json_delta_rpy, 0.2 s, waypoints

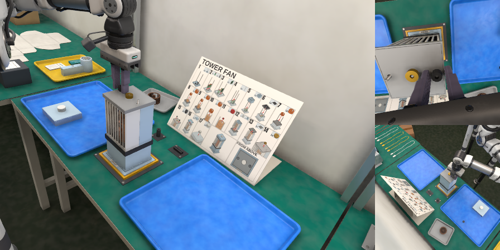R 546 -59 250, 1 0 -100, 10 99 0, 25. Base. Camera 36 -550 607, 74 38 -56, 52 -84 13

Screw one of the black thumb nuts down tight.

{"arm": {"position": {"x": -0.4, "y": -0.1, "z": 0.1}, "rotation": {"roll": -0.3, "pitch": 0.5, "yaw": 25.7}}, "base": {"forward": -0.4, "left": 0.4, "turn_left": 0.0}}
